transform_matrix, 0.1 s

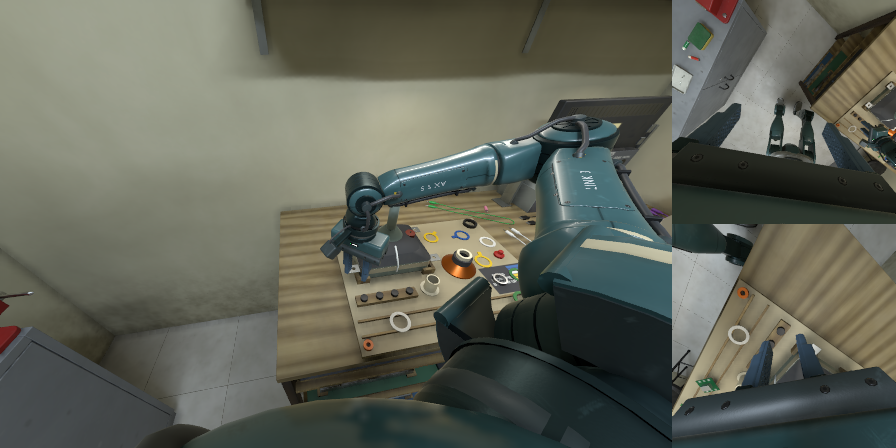R 351 -279 172, 1 0 -100, 91 42 0, 33. L 500 181 565, 0 0 -100, 0 -100 0, 110. Base. Head -34 39. Camera 100 -49 583, 64 -44 -62, -57 -82 0
right matrix: -0.418 0.909 0.007 0.351 0.909 0.418 -0.004 -0.279 -0.007 0.005 -1.000 0.172; gripper: 0.033
left matrix: 1.000 0.001 0.001 0.500 0.001 -1.000 -0.001 0.181 0.001 0.001 -1.000 0.565; gripper: 0.110
base: 0.000 0.000 0.000
head: -0.602 0.674

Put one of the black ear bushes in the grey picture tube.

right matrix: -0.262 0.965 0.006 0.355 0.965 0.262 -0.006 -0.301 -0.007 0.005 -1.000 0.120
left matrix: 1.000 0.001 0.001 0.500 0.001 -1.000 -0.001 0.181 0.001 0.001 -1.000 0.564
head: -0.601 0.674
